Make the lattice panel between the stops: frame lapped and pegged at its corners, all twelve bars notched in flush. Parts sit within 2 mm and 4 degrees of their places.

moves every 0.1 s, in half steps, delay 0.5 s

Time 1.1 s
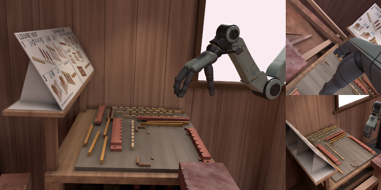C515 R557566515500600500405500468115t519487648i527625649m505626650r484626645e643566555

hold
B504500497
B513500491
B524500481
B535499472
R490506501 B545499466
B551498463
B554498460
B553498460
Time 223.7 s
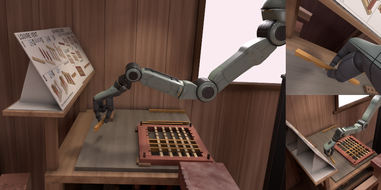C515 R461611554497600500403497525000t519541649i522568651m508553585r487549576e576575565

R500462500e500460500
R500460500e500460500
R500460500e500460500
R500458500e500460500
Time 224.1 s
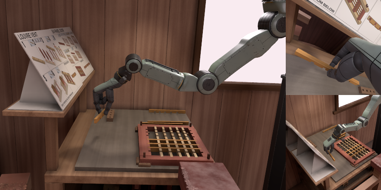C515 R461601554497600500403497525000t520541649i522568651m508553585r487549576e576566565

R500460500e500460500
R500462500e500460500
R501462502e500460500
R501464502e502460499
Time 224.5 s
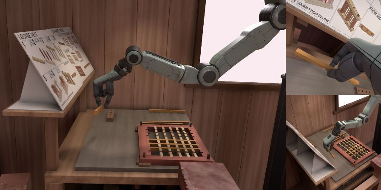C515 R461593554497600500403497525000t520541649i522568651m508553585r487549576e576557565

R500472500e502462499
R502484499e502476499
Re502494499
R500500500
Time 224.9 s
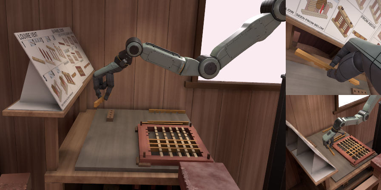C515 R461584554497600500403497525000t520541649i522568651m508553585r487549576e576548565

hold
hold
hold
R518508504500510500500
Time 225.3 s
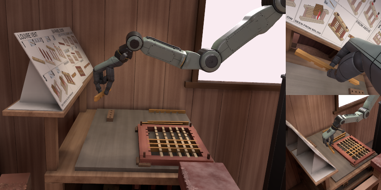C515 R461579555497600500403497525000t520541649i522568651m508553585r487549576e576540565

R539522508500520500500
R555534511500526500500
R566540513500532500500
R571544515500534500500
R573546515502536499500
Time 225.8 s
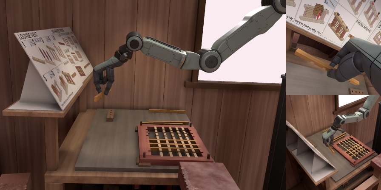C515 R461579555497600500403497525000t520541649i522568651m508553585r487549576e576540565

R573546515501536497500
R575546514499536498500
R576546516499536498500
R576546516501536497500
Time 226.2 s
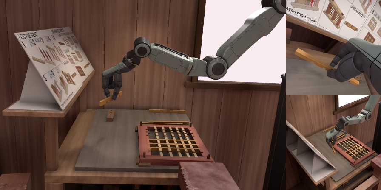C515 R472586557497600501410497543000t520541649i522568651m508553585r487549576e585549564

R573546515501536497500
R573546515501536497500
R574546517501536497500
R574546517502536499500
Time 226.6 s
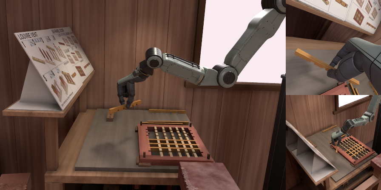C515 R488596561497600501425497566000t520541649i522568651m508553585r487549576e598558564

R576546516500538500500
R575546514499536498500
R573546515499536498500
R571546515501536497500
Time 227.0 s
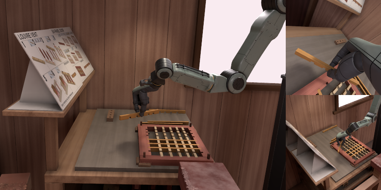C515 R507607565498600502449497586000t520541649i522568651m508553585r487549576e610565564

R569544514501534497500
R562538512499530498500
R548530511499522498500
R532518508499516498500
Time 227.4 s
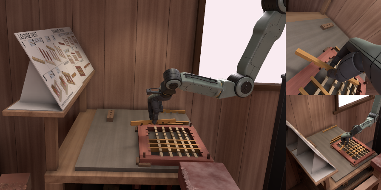C515 R522616568498600503471497596000t520541649i522568651m508553585r487549576e617568566

R516510503
hold
R500500500
hold
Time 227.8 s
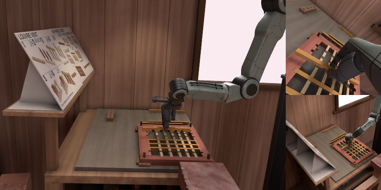C515 R537626572499600503497497600000t520541649i522568651m508553585r487549576e624570568

R501500502499502498500
R499506503498504494500
R497510503495504493500
R498512501496504495500
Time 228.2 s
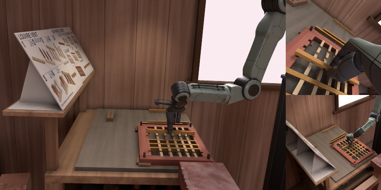C515 R541629573500600503504497600000t520541649i522568651m508553585r487549576e626571568

R500512500
R500510500
R500508500
R500504500
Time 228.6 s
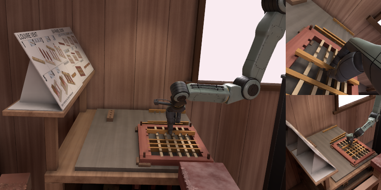C515 R541629573502600502506498600000t520541649i522568651m508553585r487549576e624570568

hold
R500500500
hold
hold
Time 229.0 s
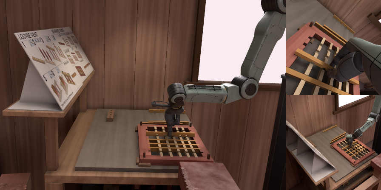C515 R541632573504600500507499600000t520541649i522568651m508553585r487549576e623570568

R500500500501500497500
R498500501500500494500
R497504499
R500510500
R500514500
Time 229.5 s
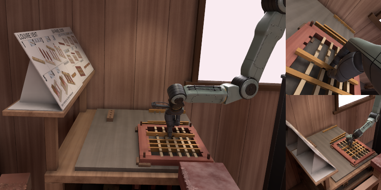C515 R541633573504600500507499600000t520541649i522568651m508553585r487549576e623570568

R500514500
R500512500
R500510500i500497499
Rt500501500i500499500
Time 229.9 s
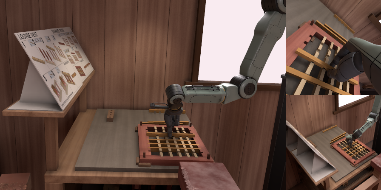C515 R541633573507600500507499600000t519541649i522568651m508553585r487549576e621569568

Rt500499500i500501500
hold
Rt500499500i500501500
Rt500499500i500501500
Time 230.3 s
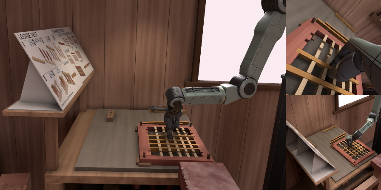C515 R541637573507600500507499600000t519541649i522568651m508553585r487549576e621569567

Rt500497500i500503500
Rt500496500i499505500m500500501r500500501
Rt500498499m500500503r500500503
Rt500500499i499502499
Rm500500502r500500503
Rm500500502
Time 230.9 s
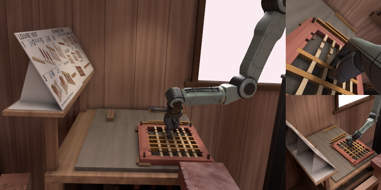C515 R541637573507600500507499600003t519539649i522570651m508553585r487549576e621569567

R500496500
R501472502
R505450509498500501500t501499500i500502500
R526454538494498502500
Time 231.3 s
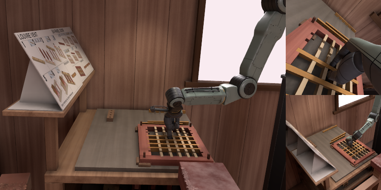C515 R541637573507600500507499600007t519538649i521574650m508553588r487549579e621569567

R545468567490494501500t500499500
R554482583488492502500
R558494586487494505500
R558500586489494504500
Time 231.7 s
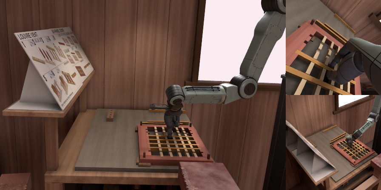C515 R541632573507600500507500600007t519538648i521574650m508553589r487549580e621569568

R555500585488492502500
R554500583488494502500
R554502581489494504500
R553502579491494503500
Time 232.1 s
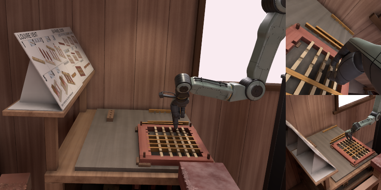C515 R552626590504599490503510599008t520537648i521576650m508553589r487549580e638574576

R550502576490494501500
R547506575490494501500
R547514573492496501500
R538522561494496500500
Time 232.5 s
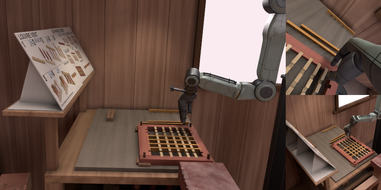C515 R564626608503598480497520598008t519537648i521576650m508553589r487549580e652574577

R524530538496498501500
R512526517498500501500
R504512505
R500502500
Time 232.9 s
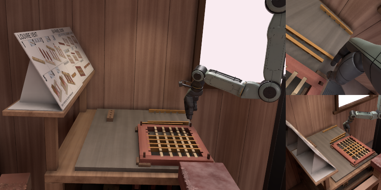C515 R575628625503596471492529595009t519537648i521576650m508553589r487549580e656574574

hold
hold
R500510500
R500520500
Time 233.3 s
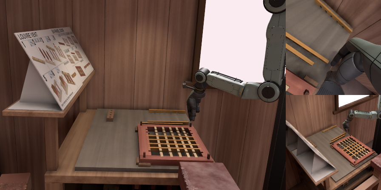C515 R578632630503595468491532594009t519537648i521576650m508553589r487549580e656574574

R493514498
R487504498
R480500498
R477500500
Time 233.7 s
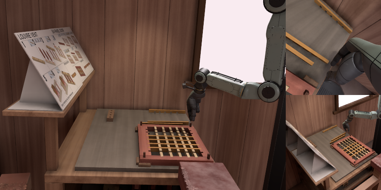C515 R578633630503595469491531595009t519537648i521576650m508553589r487549580e656574574

R470498498
R465500497
R463500498
R463500496
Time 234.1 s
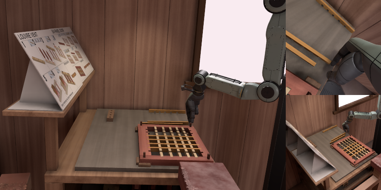C515 R577635630503595469491531595008t519537648i521575650m508553589r487549580e656574574

R463500496
R463500498
R463498498
R465500495
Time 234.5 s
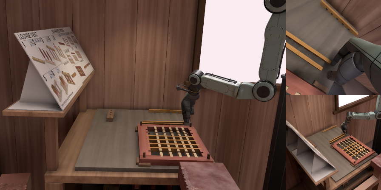C515 R569635630503595469491531595008t519537648i521575650m508553589r487549580e651574577

R463498496
R463500496
R463500498
R463500498
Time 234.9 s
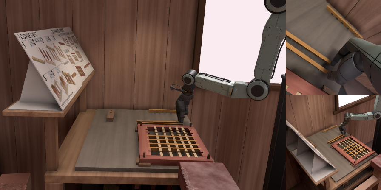C515 R560635629503595469491531595008t519537648i521575650m508553589r487549580e643574581

R463498496
R463498496
R465500497
R463500498
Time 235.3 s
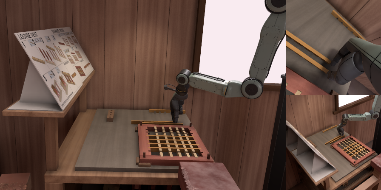C515 R553635628503595469491531595008t519537648i521575650m508553589r487549580e638573583

R463500498
R463498498
R467500497
R473500497
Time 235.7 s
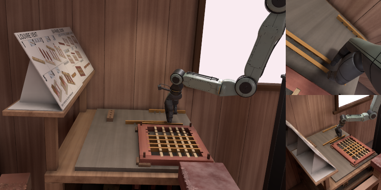C515 R545635627503595469491531595008t519537648i521575650m508553589r487549580e631572585

R487492498
R500486500
hold
hold
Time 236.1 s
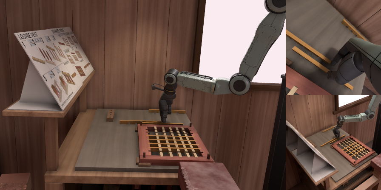C515 R536635626503595469491531595008t519537648i521575650m508553589r487549580e622570587

hold
hold
R487484500504500501500
R472472499509502501500
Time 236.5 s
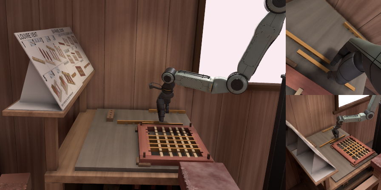C515 R534633626503595469491531595008t519537648i521575650m508553589r487549580e621569587

R447476500515504501500
R424488501522506501500
R411494501525508500500
R411498499526508502500
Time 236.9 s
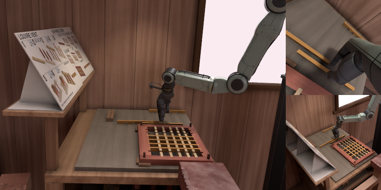C515 R533632626503595470491530595008t519537648i521575650m508553589r487549580e621569587

R422504500524508502500
R437508501520506502500
R449510501515504501500
R464516500511502500500
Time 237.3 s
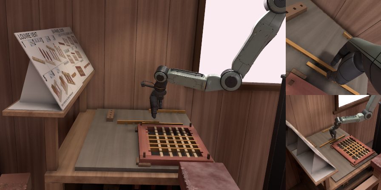C515 R521629627501598482494518598008t519537648i521576650m508553589r487549580e612566587

R478516499507502502500
hold
R500500500
hold
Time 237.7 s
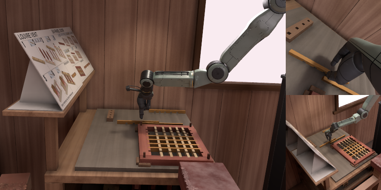C515 R504630627500600499500501600009t519537648i521576650m508553589r487549580e594556586

hold
R500516500
R500528500
R500528500
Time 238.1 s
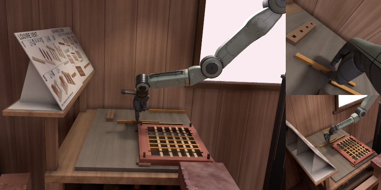C515 R500632627500600503501497600009t519537648i521576650m508553589r487549580e586551585

R498520501
R500512500
hold
hold
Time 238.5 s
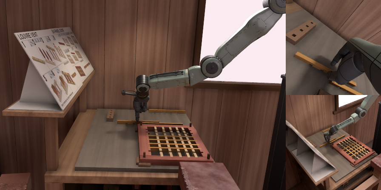C515 R500636627500600503501497600009t519537648i521576650m508553589r487549580e585550585

Rt500501500
R500500500t500505500i500497500
hold
Rt500504500i500496500
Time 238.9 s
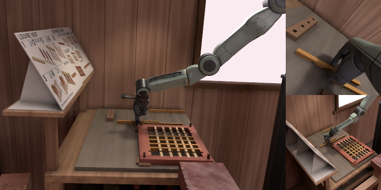C515 R500639627499600503501497600009t519537648i521576650m508553589r487549580e583548585

Rt500504500i500496500
Rt500504500i500496500
Rt500504500i501496500
Rt500501499i500498499
R500496500t500501499m500500498r500500498
R501476497m500500497r500500497
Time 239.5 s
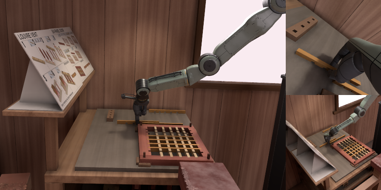C515 R500639627499600503501497600003t520541649i521573650m508553589r487549580e583548585

R504454494t500503500m500500496
R517448483r500500498
R531452468
R540458458499502498500
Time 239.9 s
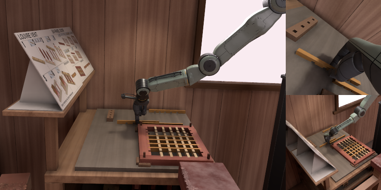C515 R500639627499600503501497600000t519543649i521570650m508553589r487549580e583548585

R550472444
R562486429
R570496422501502497500
R572500422
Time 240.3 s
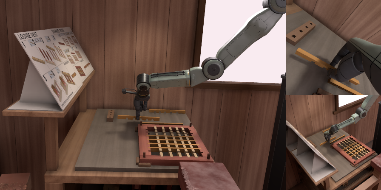C515 R503629625499600503501497600000t519543649i521570650m508553585r487549576e593556583

R572502420499502498500
R572504420
R570508422499502498500
R567514426499504498500
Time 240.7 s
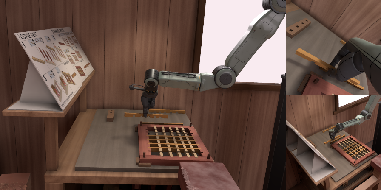C515 R513624614499600503502497600000t519543649i521571650m508553585r487549576e603562579

R552522442
R534528463
R516520484
R505510496
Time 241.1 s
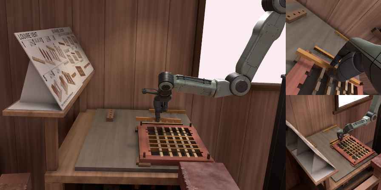C515 R529623596499600504503496600000t519543649i521571650m508553585r487549576e618569573

hold
hold
R497506499497504497500
R497512499495506493500
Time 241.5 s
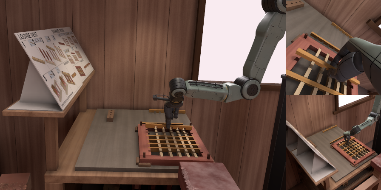C515 R541628584500600504505496600000t519543649i521571650m508553585r487549576e627571571

R498512501
R498512501
R500510500
R502508499
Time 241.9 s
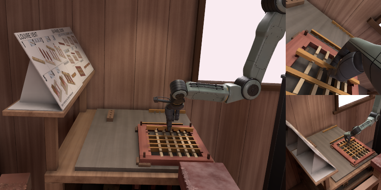C515 R541629583500600503505497600000t519543649i521571650m508553585r487549576e627571571

R500506500
hold
hold
hold
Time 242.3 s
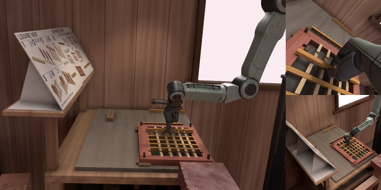C515 R540632583504600501507498600000t519543649i521571650m508553585r487549576e624571571

R500500500501500496500
R497500499501500491500
R497504499
R500510500
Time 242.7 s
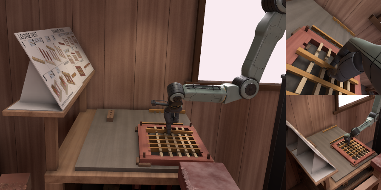C515 R541633583503600501507498600000t519543649i521571650m508553585r487549576e624571571

R500512500
R500512500
R500512500
R500510500t501502499r500500499
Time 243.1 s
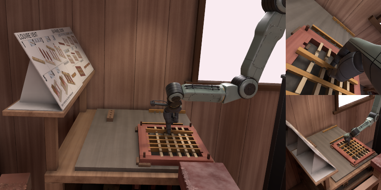C515 R541633583507600502507498600000t519543649i521571650m508553585r487549576e622570570

R500506500t500501500i500499500r500500499
Rt500499500i500501500r500500501
Rr500500501
Rt500499500i500501500
